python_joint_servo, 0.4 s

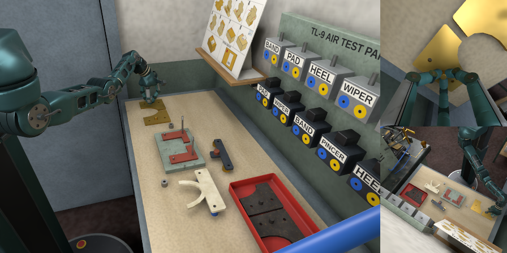R joints -79 67 37 -28 -75 -136, 250 621 34, 0 0 -100, -82 -57 0, 6, tips 0 -12 151, 10 6 151, -9 5 151. Torso joints 549. Base. Camera 519 -482 655, -5 82 -57, 100 7 1
arm.servo_j([-1.381, 1.177, 0.641, -0.483, -1.311, -2.369])
arm.gripper.move(0.006)
arm.move_thumb(0.000, -0.012, 0.151)
arm.move_index(0.010, 0.006, 0.151)
arm.move_middle(-0.009, 0.005, 0.151)
torso.move(0.549)
base.move(0.000, 0.000, 0.000)

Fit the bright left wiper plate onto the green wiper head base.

arm.servo_j([-1.382, 1.176, 0.656, -0.483, -1.322, -2.375])
arm.gripper.move(0.050)
arm.move_thumb(0.000, 0.024, 0.122)
arm.move_index(-0.032, -0.019, 0.103)
arm.move_middle(0.033, -0.019, 0.102)
